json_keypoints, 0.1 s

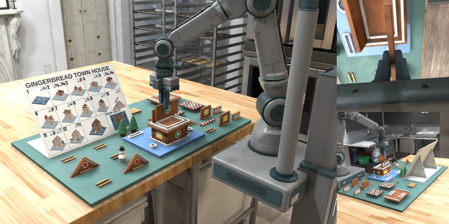R 374 257 1092, 0 0 -100, -100 -2 0, 8. Base. Camera -483 1089 1547, 66 -66 -37, -71 -71 0
{"arm": {"points": [373.4, 256.4, 1212.3, 387.7, 257.0, 1092.4, 360.1, 256.4, 1092.3]}, "base": [0.0, 0.0, 0.000]}

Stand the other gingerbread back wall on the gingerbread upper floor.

{"arm": {"points": [361.0, 221.1, 1198.5, 374.8, 220.8, 1078.5, 347.0, 220.2, 1078.6]}, "base": [0.1, 0.0, 0.000]}
